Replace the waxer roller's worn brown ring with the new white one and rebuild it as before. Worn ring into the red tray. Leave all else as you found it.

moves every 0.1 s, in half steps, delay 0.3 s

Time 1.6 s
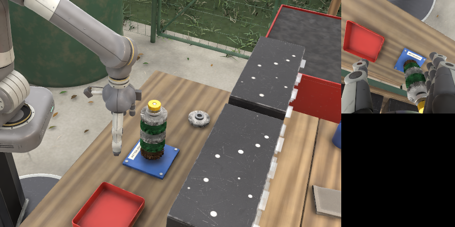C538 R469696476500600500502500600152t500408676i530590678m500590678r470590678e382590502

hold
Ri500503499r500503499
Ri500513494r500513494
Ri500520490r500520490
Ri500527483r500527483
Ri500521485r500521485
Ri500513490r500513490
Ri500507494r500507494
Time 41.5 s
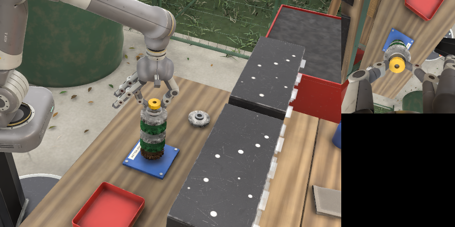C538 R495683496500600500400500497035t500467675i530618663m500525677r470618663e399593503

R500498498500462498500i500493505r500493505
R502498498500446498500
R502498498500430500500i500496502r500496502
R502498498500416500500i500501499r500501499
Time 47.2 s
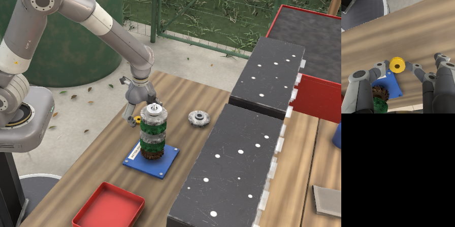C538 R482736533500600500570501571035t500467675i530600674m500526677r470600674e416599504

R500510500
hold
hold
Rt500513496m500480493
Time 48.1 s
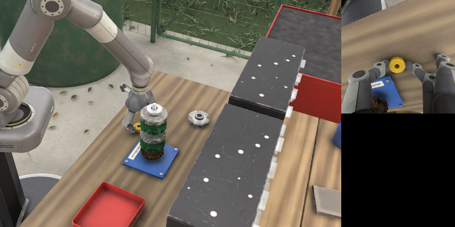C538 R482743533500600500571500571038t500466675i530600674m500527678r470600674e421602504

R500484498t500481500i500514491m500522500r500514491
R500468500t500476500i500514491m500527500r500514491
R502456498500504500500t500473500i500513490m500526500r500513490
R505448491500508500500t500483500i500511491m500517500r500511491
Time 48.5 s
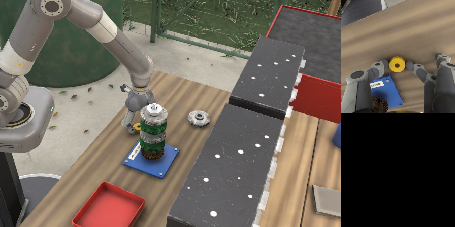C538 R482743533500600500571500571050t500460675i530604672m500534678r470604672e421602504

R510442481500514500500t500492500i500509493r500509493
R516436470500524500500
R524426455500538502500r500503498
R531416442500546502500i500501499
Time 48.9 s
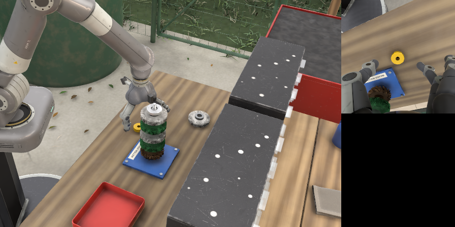C538 R483733532500600500574500568105t500434676i530620660m500563678r470620661e415599504

R532412437500550500500
R531416440500548500500r500501499
R527428442500542500500
R523446447500534502500
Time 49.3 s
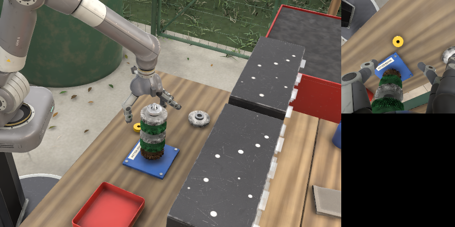C538 R488715521500600500590500543107t500434676i530624657m500564678r470624658e407595503

R518470449498522502500
R513494448498512500500
R510510448500506500500
R506516451
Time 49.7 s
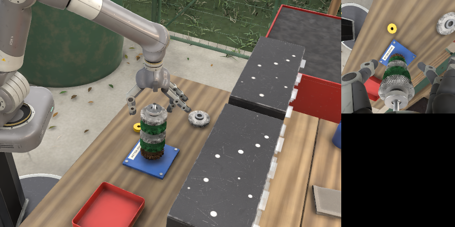C538 R494701509500600501599500514107t500434676i530625657m500564678r470623658e403594501

R503516461
R503510475
R500504488
hold
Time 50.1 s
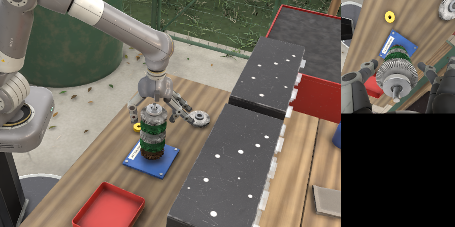C538 R496703498500600501599500510107t500434676i530625657m500564678r470623658e405595499

hold
hold
Rt500505500m500495500
hold
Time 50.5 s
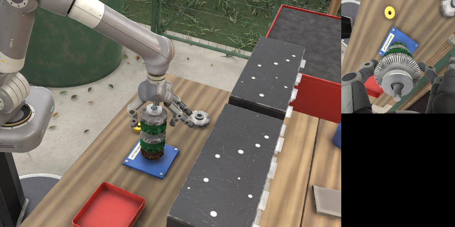C538 R496704496500600500599500510107t500434676i530625657m500564678r470623658e406595498

Rm500495500
Rm500495500
Rt500502500m500495500
Rt500502500m500495500
Rt500503500m500495500
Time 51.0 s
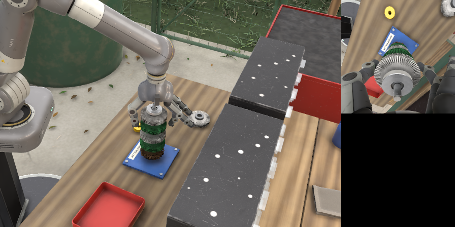C538 R496704496500600500599500510098t500438676i530625657m500560678r470623658e406595498

Rt500504500m500495500
Rt500504500m500495500
Rt500504500m500500501
Ri500499501m500493500r500501499
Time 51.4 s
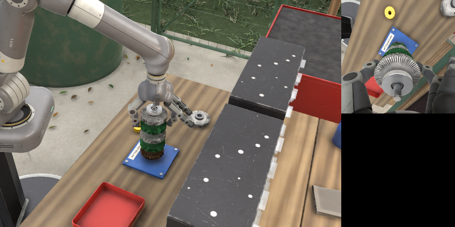C538 R496704496500600500599500510091t500440676i530625657m500554678r470623658e406595498

Rt500514500i500495504m500476497r500498501
Rt500524498i500493506m500460491r500495504
R500500500t500528496i500492506m500457489r500492506
R500490500t500530495i500492506m500455488r500494505
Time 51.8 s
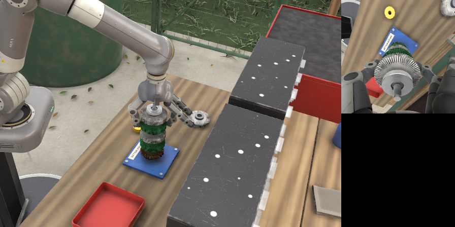C538 R496704496500600500599500510086t500442676i530624657m500552678r470623659e406595498

R500470500i500492506r500496503
R500448500i500492505r500498501
R500430500t500529496i500492505
R500422500i500492505r500498501
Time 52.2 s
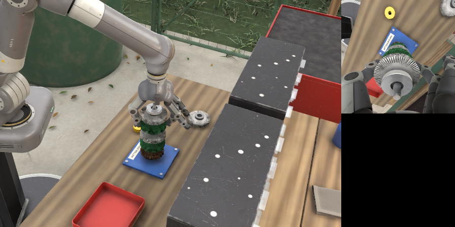C538 R496703496500600500599500510083t500444676i530615665m500550678r470611669e405595498

R500420500i500492505r500495503
R500424502i500492505r500495503
R501426506500498500500
R503440522500496500500i500496502r500497502
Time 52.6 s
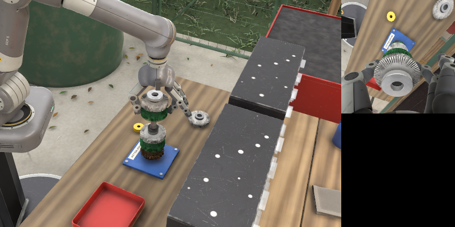C538 R496688496500600500599500510083t500444676i530605671m500550678r470608670e401593499

R508460543500494500500
R512486565498488502500
R514510579498484502500
R513538583500484500500i500499500r500501499
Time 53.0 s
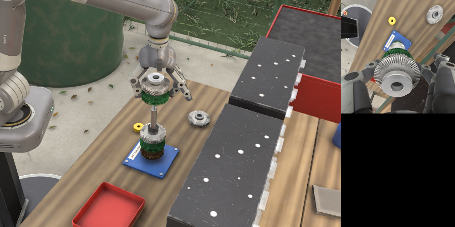C538 R497673499501600500599499512083t500444676i530598676m500550678r470603673e398592500

R512564577500482500500
R512586575500480500500i500498500r500500499
R514596577502480500500r500498501
R512596577502478498500r500496502e549520504
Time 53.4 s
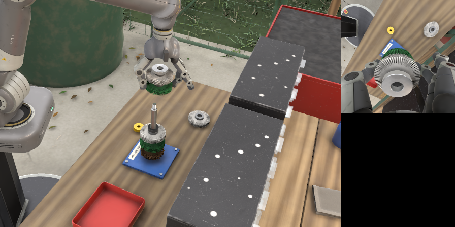C538 R499678516500600499597500524083t500444676i530596676m500550678r470602673e402593503

R514596575502478498500r500495502
R514596575502480498500
R512598579502480498500r500497501
R512596577502478498500
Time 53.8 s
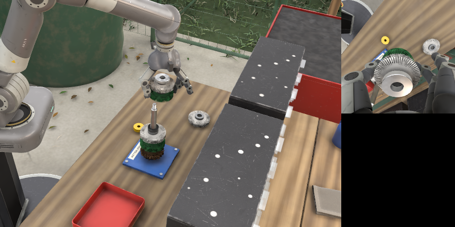C538 R502699533499600499592501539083t500444676i530594676m500550678r470600674e412597504

R511594573500478498500
R510588559500484498500
R507578539502490498500
R505564520502494498500
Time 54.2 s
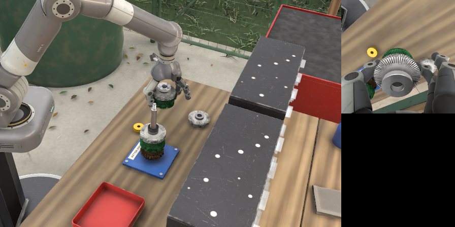C538 R505721550499600500585501553083t500444676i530594676m500550678r470596676e426605508

R503552506
R500540500
R500526498
R500514498
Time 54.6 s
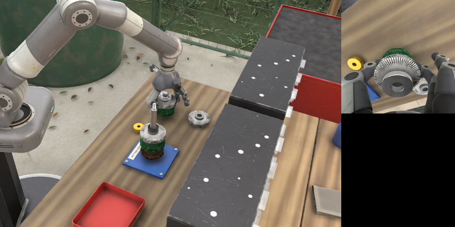C538 R506738558500600499580501559083t500444676i530594676m500550678r470596676e436613513

hold
hold
R500500500t500522497m500465493r500499500
R500498500t500508500m500488499
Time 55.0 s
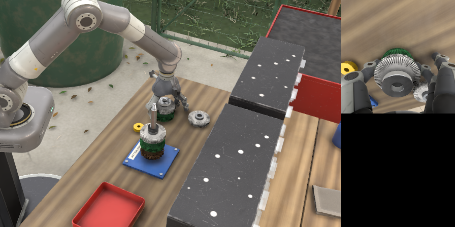C538 R506743558500600500581500559083t500444676i530594676m500550678r470596676e439616514

Rt500499500m500501500r500501500
Rt500498500m500502500r500501500
Rt500497500m500503500
Rt500496501m500503500
Rt500489501i500514493m500513500r500514492
R500496500t500490500i500520489m500511500r500519489
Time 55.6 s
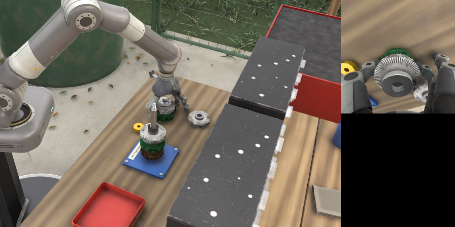C538 R506743558500600500581500559088t500441676i530594676m500553678r470596676e439616514

R500482500r500519488
R500464500t500499499i500514490r500514490
R500444500t500502499i500511492r500510492
R500430500i500509493r500507494
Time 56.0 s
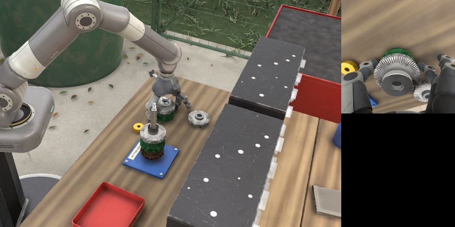C538 R506742558500600500580500559108t500432677i530609668m500564678r470611668e439615514

R500424498i500505496
R497428494498502500500i500503498
R493442481496506499500
R491460465491512495500
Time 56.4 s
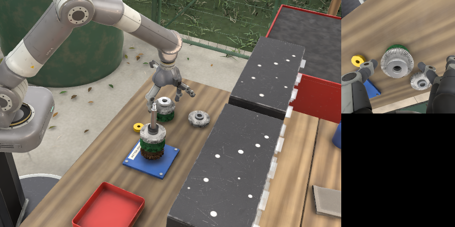C538 R507729558501600500581499559108t500433676i530622659m500565678r470623658e434611513

R485480443487518492500
R479496428481524490500i500502498
R476504408474530489500i500502498
R473506397470534488500
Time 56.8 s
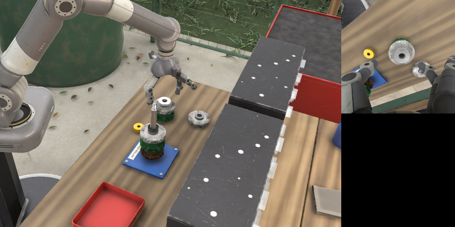C538 R505718552504600495584500554108t500434676i530623658m500565678r470624657e426605512

R472506391468536490500
R472508395469536492500i500503497
R480510406473530493500
R486510419479522497500
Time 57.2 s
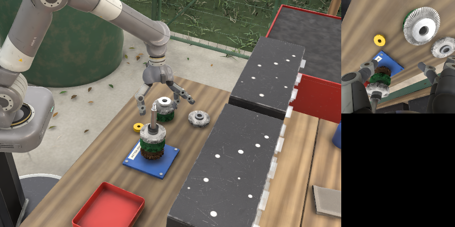C538 R499719531509597475595500533108t500434676i530623659m500565678r470624657e418600513

R491512433486514498500
R497516444490508499500e513506488
R502518449
R504518449
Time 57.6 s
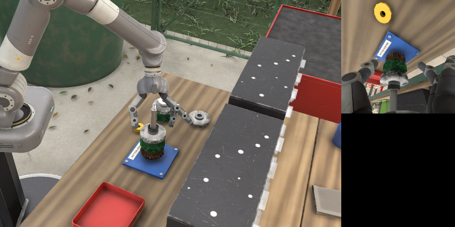C538 R495720510506590458599500513108t500434676i530622659m500565678r470624657e416599514

R503514459
R503510473
R502506488
hold
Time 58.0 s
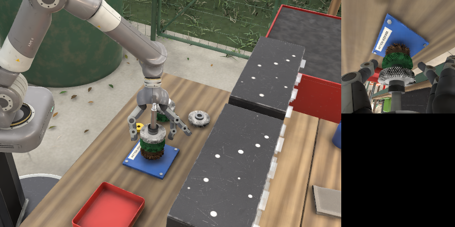C538 R496724499505589455599500510108t500434676i530622659m500565678r470624657e418600511

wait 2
Rt500505500i500502498m500495500
hold
Rm500495500
Rm500495500
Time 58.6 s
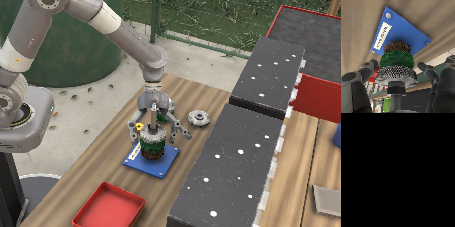C538 R496725497505589455599500510107t500434676i530622659m500565678r470624657e419601510

Rt500502500m500495500
Rt500502500m500495500
Rt500503500m500495500
Rt500504500m500495500
Rt500504500m500495500
